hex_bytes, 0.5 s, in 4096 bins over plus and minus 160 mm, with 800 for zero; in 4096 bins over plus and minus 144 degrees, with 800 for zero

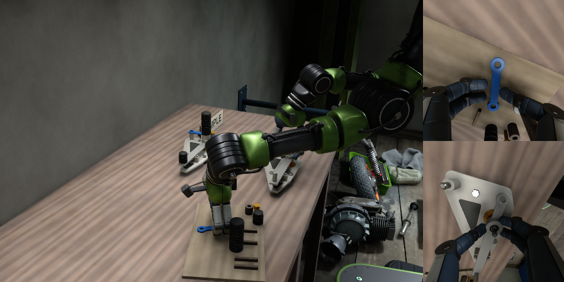R 239 539 1102, 3 99 -14, 100 -4 -4, 19, tips 0 -19 144, 12 18 145, -12 17 146. L 17 582 790, 0 100 0, -20 0 98, 18, tips 0 17 129, 12 -17 130, -12 -17 130. Base. Camera 596, 0 41 91, 100 0 0

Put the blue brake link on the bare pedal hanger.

800800800800800800F6E8008008008008008008008008008047FC82F800800800DED8007F58028008038088008107FB800800800
